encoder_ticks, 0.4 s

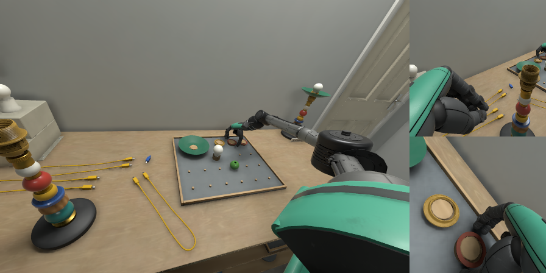R joints 80 80 -81 54 119 -43 -38, 534 -658 28, 3 1 -100, 100 -2 3, 63, tips 15 8 124, 24 86 125, 6 86 125, -10 40 66, -22 39 59. L joints 75 46 -24 81 108 -88 -4, 565 209 317, -23 -57 -79, -73 63 -25, 0, tips 14 -43 124, 21 -52 126, 4 -52 125, -12 -51 122, -28 -53 109. Torso joints 164. Base. Head -41 24. Camera 173 -61 474, 58 -60 -55, -64 -76 15
2959,2953,1125,2661,3398,1556,1621,63,15,8,124,24,86,125,6,86,125,-10,40,66,-22,39,59,2903,2576,1778,2968,3275,1052,2003,0,14,-43,124,21,-52,126,4,-52,125,-12,-51,122,-28,-53,109,164,0,0,2048,1583,2321

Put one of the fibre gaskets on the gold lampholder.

2952,2947,1125,2653,3405,1561,1614,63,15,8,124,24,85,125,6,86,125,-10,40,65,-21,39,59,2903,2576,1777,2968,3275,1052,2003,0,15,-46,123,21,-48,125,4,-52,125,-12,-52,122,-28,-53,109,164,0,0,2048,1583,2320
